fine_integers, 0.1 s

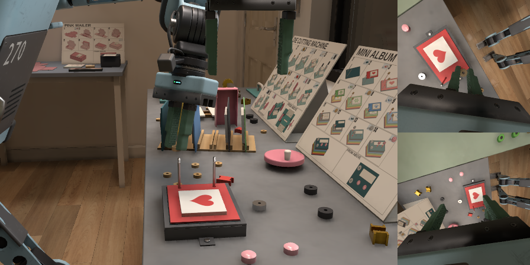R 489 -260 276, 0 0 -100, -100 0 0, 87. L 393 -103 119, -18 -20 -96, -73 68 0, 17. Base. Camera 373 -842 348, 8 96 -27, 100 -8 0
48865,-26040,27562,22168,-22218,11,8678,39319,-10313,11859,11569,-26469,1622,1672,0,0,0

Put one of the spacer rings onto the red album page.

48872,-26044,27557,22168,-22218,7,8678,39342,-10334,11513,11597,-26454,1650,0,2,9,0
